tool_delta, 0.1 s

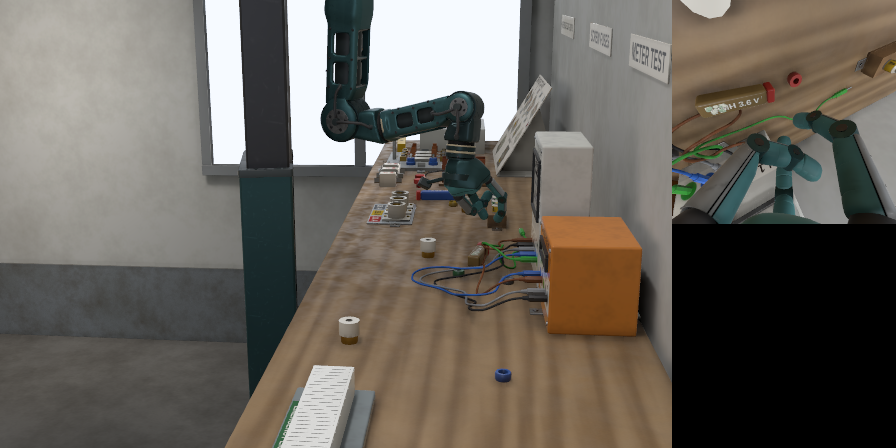R 306 465 1801, 44 86 28, 67 -51 54, 32, tips 0 30 106, 18 11 152, -19 11 153. Base. Camera 1398, 0 25 97, 100 2 0

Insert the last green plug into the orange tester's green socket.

R526522513499510485501t500500500i500500500m500500500
